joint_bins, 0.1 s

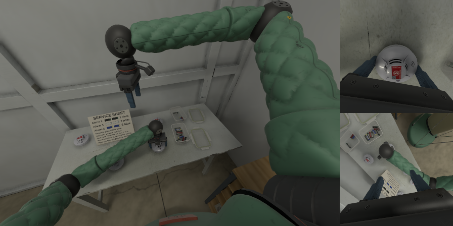R joints 113 32 -97 123 109 -84 19, 568 -2 473, 0 0 -100, -94 35 0, 72. L joints 40 19 -68 107 45 -101 -116, 598 -79 22, 1 -2 -100, -16 -99 2, 99. Torso joints 753. Base. Head -17 42. Camera 144 -26 758, 70 -22 -68, -29 -96 0

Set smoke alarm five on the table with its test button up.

128 128 128 128 128 128 128 167 128 128 128 127 128 129 128 207 128 128 128 128 128 128
